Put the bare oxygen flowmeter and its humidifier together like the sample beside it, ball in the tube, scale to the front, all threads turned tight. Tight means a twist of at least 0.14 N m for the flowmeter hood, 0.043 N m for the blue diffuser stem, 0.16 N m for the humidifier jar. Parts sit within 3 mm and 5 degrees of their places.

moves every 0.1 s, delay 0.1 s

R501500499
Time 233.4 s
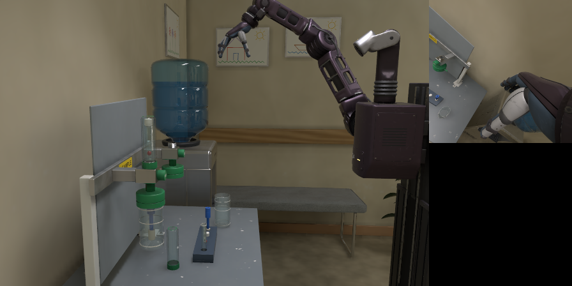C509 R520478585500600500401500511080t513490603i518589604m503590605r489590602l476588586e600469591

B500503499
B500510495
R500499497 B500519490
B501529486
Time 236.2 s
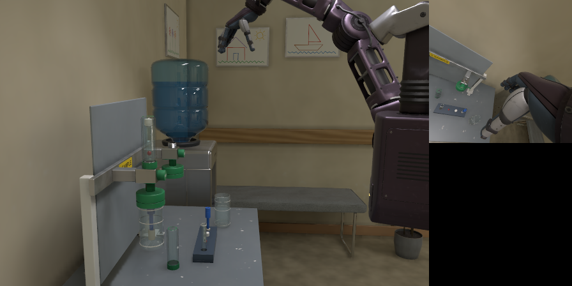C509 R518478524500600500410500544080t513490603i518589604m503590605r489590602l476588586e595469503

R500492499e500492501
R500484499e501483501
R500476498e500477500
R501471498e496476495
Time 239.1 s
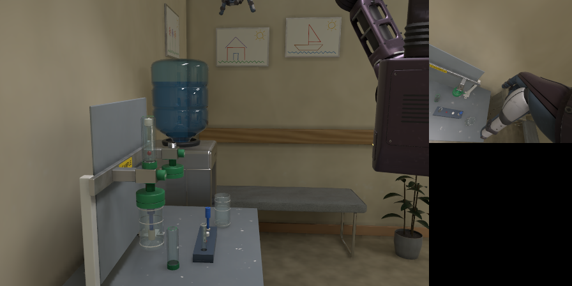C509 R518451524500600500410500544060t513490603i513587604m505537563r491534558l482533551e596442504

R499519503494500507500t500514501i500487501e520508526
R499529505491500510500t500512500i500490500e526516539
R497538508488500513500t500512500i500489500e529526548
R495547509485500516500t500512500i500490500e529537554
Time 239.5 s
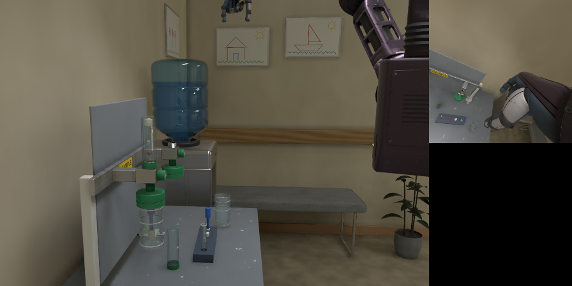C509 R517460526490599491410495544035t513506605i513571606m505537562r491533556l482533550e605447517

R493552510482500518500t500502500i500499500e526549556
R493556510480500518500t501512498i501489498m500500498r500501498l500500499e522558554
R494558510480501517500t500502500i500496500m499500500r500501499l500500501e518563547
R495558509480502515500t500503500m500500501l500500501
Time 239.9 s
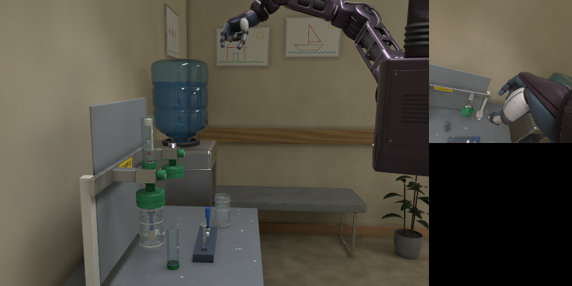C509 R514480530467589468413484547019t513517604i513561605m505537561r492534555l482533549e614468537

R496559509480502514500t500507499i500492499m500500501l500501500
R496559508481503513500t500501500i499500500l500500499e514549520
R496560507482503511500l501500500
R497561507482504510500l500499500
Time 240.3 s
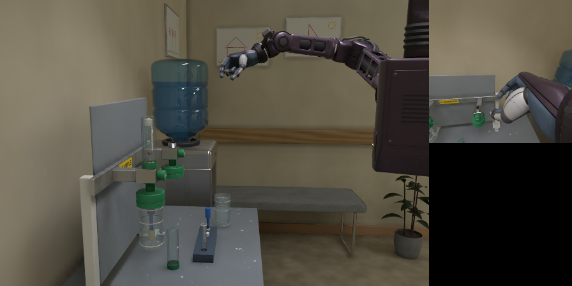C509 R511503533450570449418481555013t513521604i513557605m505537562r492534555l482533550e620487546

R497560507483505509500i500502500e504537508
R497560507485507509500e501534506
R498555505487506507500e499536505
R499543501490505505500
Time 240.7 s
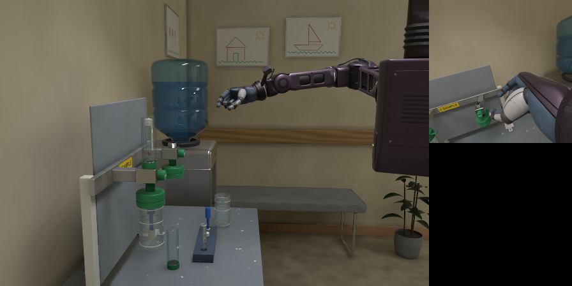C509 R510527536438550440425485564017t513518604i513560605m505537562r492534555l482532550e620501548

R499533501493504504500
R499529500494505504500
R499528501494505503500e504541497
R500532502494506503500e504544493
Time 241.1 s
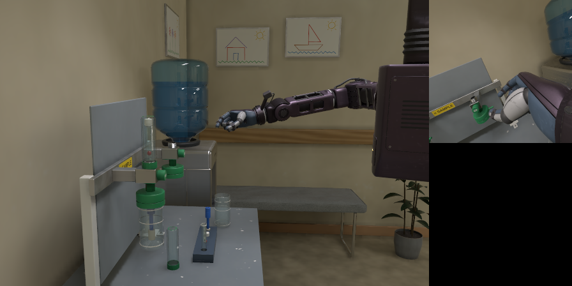C509 R509539537433540438429487569017t513518604i513560605m505537562r492534555l482532550e621518548

R500534502494507503500e504545490
R500536502494507503500
R499541503494508504500
R499550503493510505500
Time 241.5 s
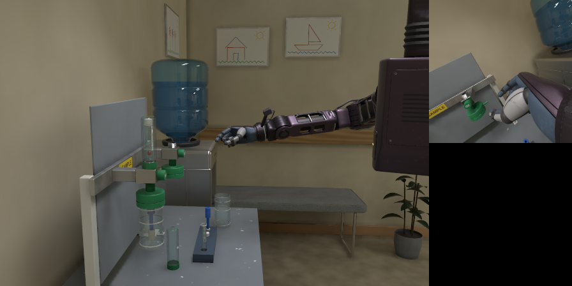C509 R509552538426532441435490576017t513518604i513560605m505537562r492534555l482532550e622536544

R499557503492513505500
R500560504493515505500
R500560503494516505500
R499561502494516505500
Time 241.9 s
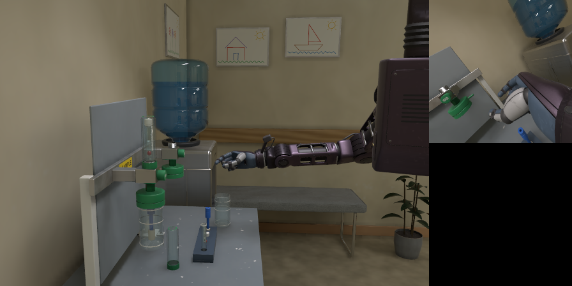C509 R508574541415521452450494586017t513518604i513560605m505537562r492534555l482532550e622563526

R498560501495517504500
R498559501496517504500
R498556500497516503500
R497549500497514503500
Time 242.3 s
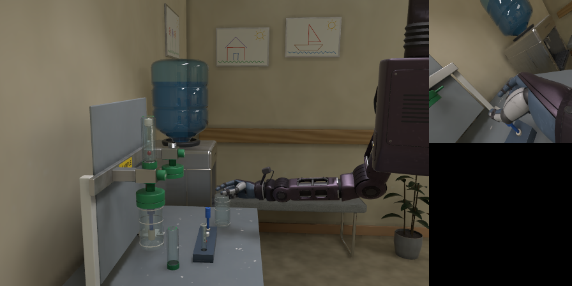C509 R508597543405513471470498596017t513518604i513560605m505537562r492534555l482532550e613579504

R495537499498511502500
R494524499499508501500
R495512498
hold
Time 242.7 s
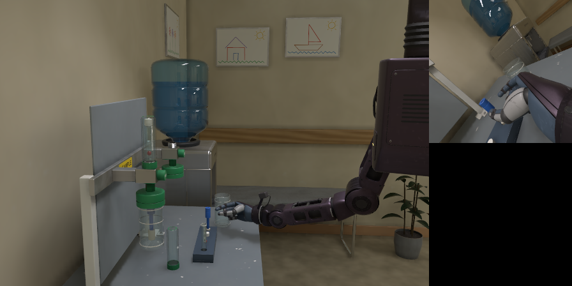C509 R506611543402511484484500599017t513518604i513560605m505537562r492534555l482532550e604582495

hold
hold
hold
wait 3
R496499498
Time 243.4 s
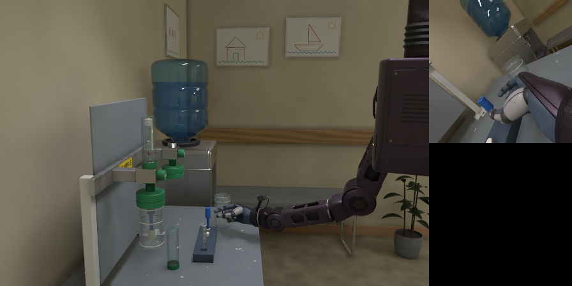C509 R506611543402511484484500599017t513518604i513560605m505537562r492534555l482532550e604582495

R492499498
R485500497500500501500
R482501496
R487501497
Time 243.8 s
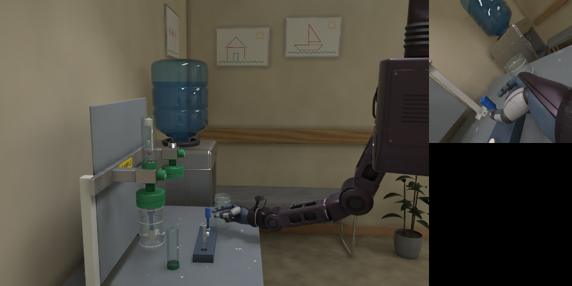C509 R502611542402510484484500599017t513518604i513560605m505537562r492534555l482532550e599580495

R494500498e496498504
Re503498508
Re504497511
Re504497511
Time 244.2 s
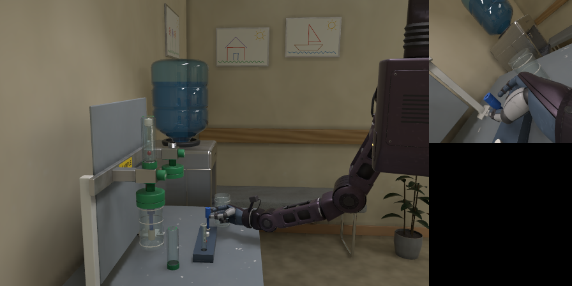C509 R499612542402510484484500599017t513518604i513560605m505537562r492534555l482532550e598580498

Re504496512
Re504496513
R500499499e503495513
Re502494514
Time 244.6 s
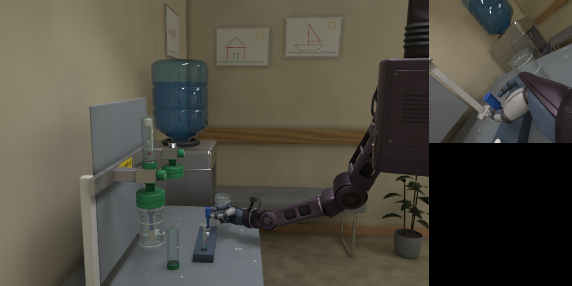C509 R499612542402510484484500599017t513518604i513560605m505537562r492534555l482532550e599578502

Re501492515
Re500492516
Re499491517
Re498490517
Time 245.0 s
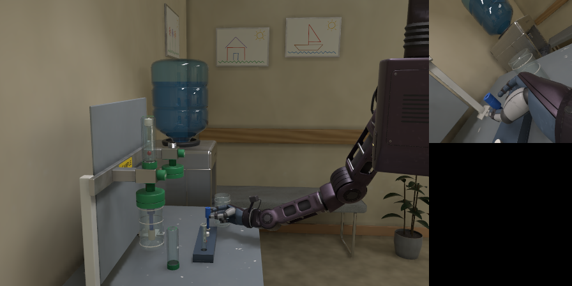C509 R499612542402510484484500599017t513518604i513560605m505537562r492534555l482532550e600575508

Re497489517
Re495488517
Re494487517
Re492486515
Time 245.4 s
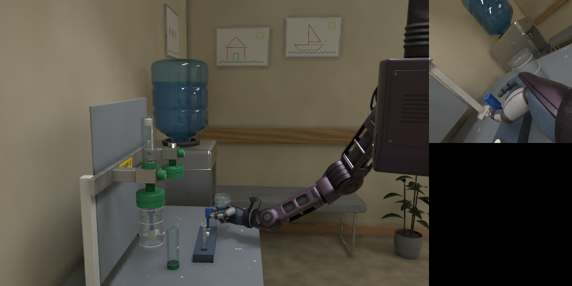C509 R499612542402510484484500599017t513518604i513560605m505537562r492534555l482532550e598570515

R499499499t500505500i500495500e491487512
R496500498e490492505
R494500498i500495500
R495500498t499504500i500494500
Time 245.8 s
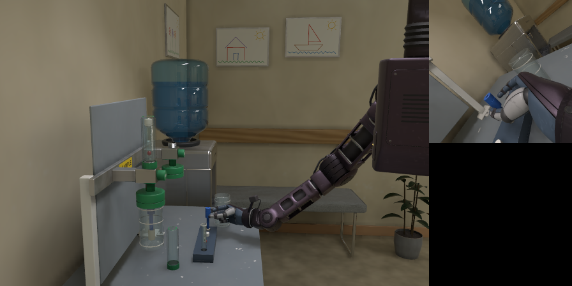C509 R499612542402510484484500599011t513522604i513556605m505537562r492534555l482532550e594567518

Ri500495500
Rt500503500i501494500
Rt500501500i500497500
Rt501505499i501494498m500500499
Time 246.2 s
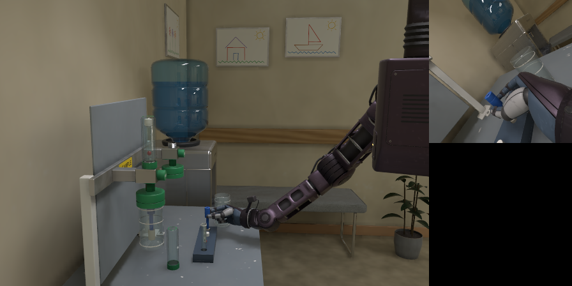C509 R498612542402510484484500599007t512524605i513552606m505537562r492534555l482532550e594567517

R500497499t501510497i501490496m500500497r500500498l501501498
R500492499t501513496i502489495
R499484499500501500500i502490496m500500497r500500498
R496475500500503500500t501513496i502488496m500500497r500500498l501500498
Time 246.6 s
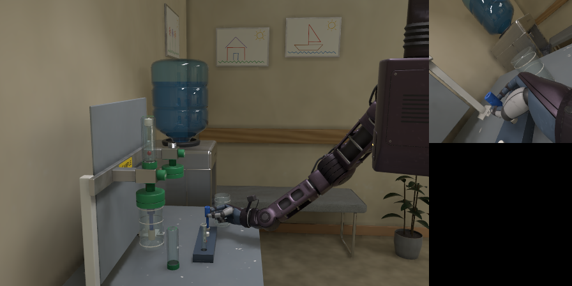C509 R498610542402510484484500599006t513525604i513551605m505537560r492534553l482533548e595566519

R489469500500506500500r500500498
R473470497500512500500m500500497r500500498l500500498
R459474490500518500500
R454478476501523500500m500500498r500500498l500500498e447503461
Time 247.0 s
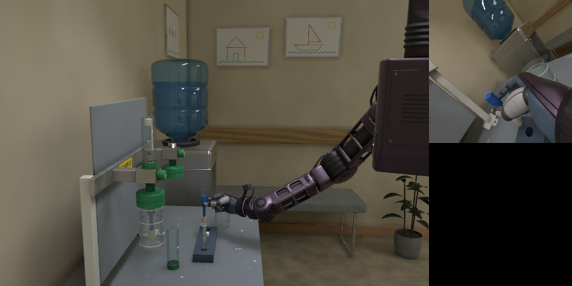C509 R491599542401510496496500600006t512526604i513551605m505537557r492534551l482533546e590566516

R458479464501526500500m500500498r500500498e442499450
R466478454500527500500
R476476450500527500500t502512497m500500498r500501498l500501498
R484474451500524500500e454480446
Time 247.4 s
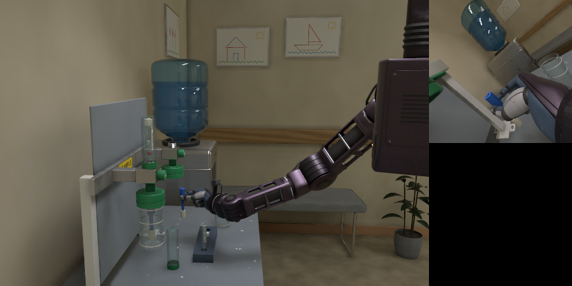C509 R475591530405510529530500596006t512526604i513551605m505537554r492534549l482533544e568565495

R490473459500519500500e463476459
R495476476500512500500
R499482489m500501499r500501499l500501500
R501490498
